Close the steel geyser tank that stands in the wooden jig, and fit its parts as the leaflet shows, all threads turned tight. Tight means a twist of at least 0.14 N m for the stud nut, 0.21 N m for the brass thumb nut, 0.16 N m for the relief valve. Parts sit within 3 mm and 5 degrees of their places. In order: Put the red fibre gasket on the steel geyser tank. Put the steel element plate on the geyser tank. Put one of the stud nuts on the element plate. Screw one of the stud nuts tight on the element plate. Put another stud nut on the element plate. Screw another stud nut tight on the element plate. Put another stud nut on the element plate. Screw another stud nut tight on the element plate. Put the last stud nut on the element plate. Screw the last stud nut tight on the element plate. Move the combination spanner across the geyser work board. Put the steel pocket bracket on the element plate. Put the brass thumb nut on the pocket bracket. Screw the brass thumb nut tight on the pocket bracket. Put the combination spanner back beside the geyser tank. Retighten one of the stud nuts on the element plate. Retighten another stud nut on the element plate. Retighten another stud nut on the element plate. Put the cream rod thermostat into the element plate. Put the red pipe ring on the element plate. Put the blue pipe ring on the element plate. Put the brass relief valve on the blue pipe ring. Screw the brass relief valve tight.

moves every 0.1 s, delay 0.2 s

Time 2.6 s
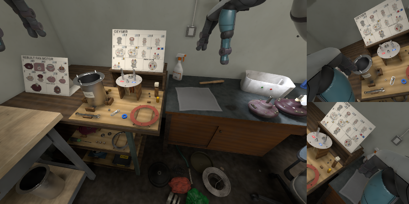C540 R550531352501600500482500598119t521486652i530630654m506630655e645542301 L420514328501600500518500402119t521514652i530370654m506370654e348533260 E490540

B509518489
B511521487
B512525485
B513528483
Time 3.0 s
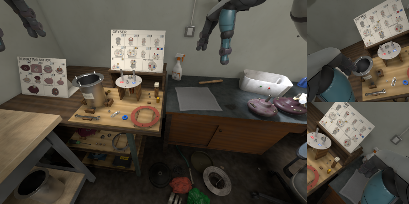C540 R550531352500600500482500598119t521486652i530630654m506630655e646542301 L420514328500600500518500402119t521514652i530370654m506370654e348533259 E490540

B515531481
L499500499 B517533480
B518535478
B518536477
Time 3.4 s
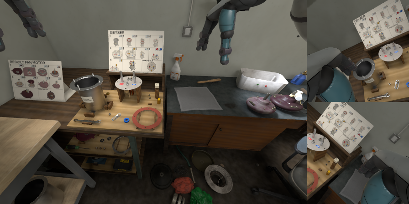C540 R550530352500600500482500598119t521486652i530630654m506630655e647542302 L420514328500600500518500402119t521514652i530370654m506370654e349533259 E490540

B519538476
B519539476
B519539476
B519538476
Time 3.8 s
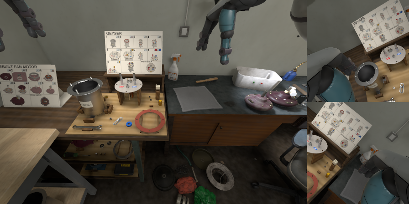C540 R550531352500600500482500598119t521486652i530630654m506630655e646542301 L420514328500600500518500402119t521514652i530370654m506370654e348533260 E490540

B519538477
B519537477
B518536478
B517533479
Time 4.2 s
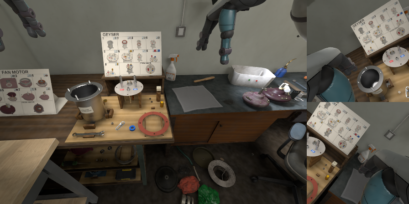C540 R550530352501600500482500598119t521486652i530630654m506630655e647542301 L420514328501600500518500402119t521514652i530370654m506370654e349533258 E490540

B515531481
B514528483
B512525484
B511522486
